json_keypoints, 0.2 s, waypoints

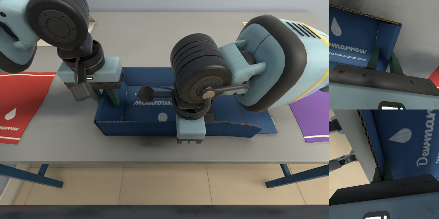R 392 -46 15, 1 0 -100, 100 0 1, 2. L 465 145 52, 0 -1 -100, 0 100 -1, 27. Base. Head 0 56. Camera 229 0 365, 56 0 -83, 0 -100 0
{"right": {"points": [391.0, -46.4, 135.3, 380.8, -46.4, 15.2, 403.3, -46.4, 15.4]}, "left": {"points": [464.3, 146.3, 172.2, 464.7, 168.5, 52.0, 464.8, 121.2, 52.5]}, "base": [0.0, 0.0, 0.000], "head": [0.000, 0.979]}

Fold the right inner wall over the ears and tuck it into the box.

{"right": {"points": [391.6, -47.7, 132.5, 381.9, -47.5, 12.5, 401.9, -47.5, 12.6]}, "left": {"points": [465.3, 144.1, 160.2, 465.7, 168.9, 40.2, 465.8, 118.6, 40.3]}, "base": [-0.1, 0.0, 0.000]}
